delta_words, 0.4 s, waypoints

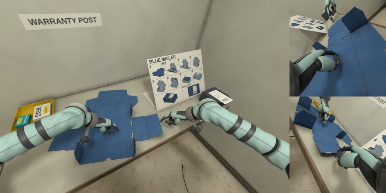R 146 483 361, -14 99 -2, -77 -9 63, 0, tips 28 65 79, 26 93 101, 4 33 54. L -167 505 327, -8 100 0, -78 -6 -63, 0, tips 27 -66 79, 24 -92 102, 4 -34 54. Base. Head -10 30. Camera 519, 2 64 77, 100 -3 0

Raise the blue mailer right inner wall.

R right 12 down 27 away 3 tipnear 1 tipleft 5t500500500i499499500m500500500 L down 5 tipnear 1 tipleft 1t500500500i500498500m500500500 B500500500
